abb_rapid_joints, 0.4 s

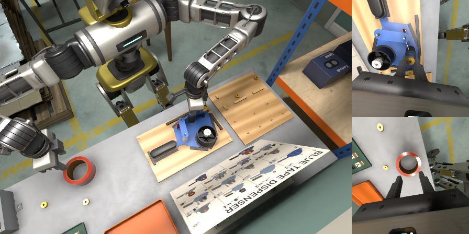R joints 112 102 -96 129 -84 105 -45, 264 -406 1005, 0 0 -100, -96 29 0, 44. L joints 95 30 -94 114 94 -86 143, 365 65 955, -1 -2 -100, -86 51 0, 20. Torso joints 401. Base. Camera 653 -209 1659, -38 26 -89, 61 79 -3
T_ROB_R: MoveAbsJ [112.5,102.5,-96.1,129.2,-83.7,105.2,-45.4], vmax, fine, tool0;
T_ROB_R: g_MoveTo 44.1;
T_ROB_L: MoveAbsJ [95.2,29.8,-93.8,114.1,94.2,-85.9,143.3], vmax, fine, tool0;
T_ROB_L: g_MoveTo 19.7;
Set_torso [400.9];
Set_base [0.0,0.0,0.0];

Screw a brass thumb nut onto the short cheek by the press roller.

T_ROB_L: MoveAbsJ [94.7,29.5,-94.3,113.7,93.8,-85.9,143.2], vmax, fine, tool0;
T_ROB_L: g_MoveTo 13.9;
